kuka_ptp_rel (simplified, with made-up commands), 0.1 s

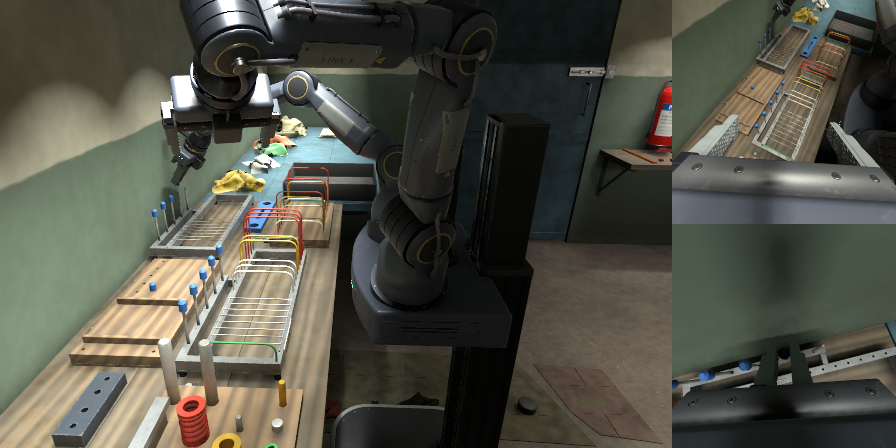R joints 8 51 -8 54 -15 36 2, 741 -376 1019, 57 -10 -82, -17 -98 0, 14. L joints 26 -1 -10 76 33 104 -99, 364 349 1308, 28 -71 -64, -93 -37 0, 110. Torso joints 568. Base. Camera 180 951 1445, 4 -92 -39, -100 -4 0

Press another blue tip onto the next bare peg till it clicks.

R: PTP_REL {A1 -0.06, A2 -0.02, A3 -0.03, A4 0.06, A5 -0.02, A6 -0.02, A7 0.06}
R: GRIP(0.0)
